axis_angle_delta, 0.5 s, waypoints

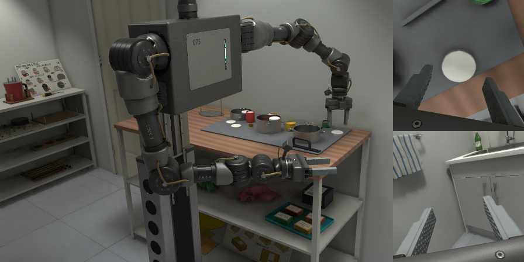R 476 137 932, 80 60 0, 60 -80 0, 64. L 259 770 862, 0 -1 -100, 69 72 -1, 68. Base. Camera 898 -939 1438, -64 70 -32, 76 65 -7

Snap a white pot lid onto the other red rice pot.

right position: 0.0 0.0 0.0; rotation: 0.31 -0.84 0.44 0.1
left position: 0.0 0.0 -4.1; rotation: 0.25 -0.29 0.92 1.3
base: 0.0 0.0 0.0
